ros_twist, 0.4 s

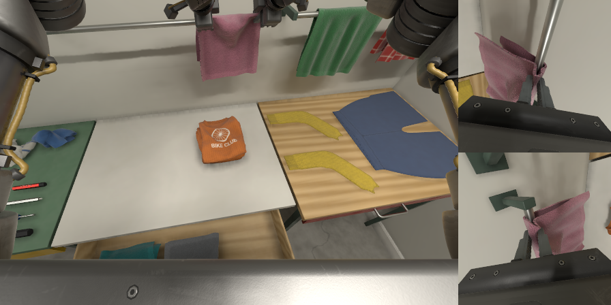R 844 -94 1334, 78 25 -57, -56 -10 -82, 14. L 814 76 1336, 82 3 -57, 56 10 82, 12. Base. Head 0 54. Camera 123 0 1554, 58 0 -81, 0 -100 0

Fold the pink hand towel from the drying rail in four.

right_twist: {linear: {x: 0.001, y: -0.002, z: 0.001}, angular: {x: 0.00, y: -0.01, z: 0.00}}
right_gripper: {position: 0.010}
left_twist: {linear: {x: -0.001, y: 0.000, z: 0.001}, angular: {x: 0.00, y: 0.00, z: 0.00}}
left_gripper: {position: 0.005}
cmd_vel: {linear: {x: 0.001, y: 0.000}, angular: {z: 0.001}}
head: {pan: 0.00, tilt: 0.00}
